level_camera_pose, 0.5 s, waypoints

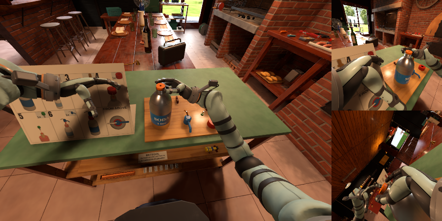R -4 235 310, -81 -30 -50, -53 2 85, 28, tips 13 11 104, 13 67 105, 5 37 60. L -164 244 245, 73 66 -16, -21 0 -98, 81, tips 13 24 95, 17 -102 96, 4 -104 97. Base. Camera 465, 3 76 65, 100 -4 0
R499559328419470450447502585028t500500500i500500500m500500500 L459561311573566484479500402081t500500500i500500500m500500500 B500500500

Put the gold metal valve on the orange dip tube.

R507558332416474453450504587028t500499500m500499503
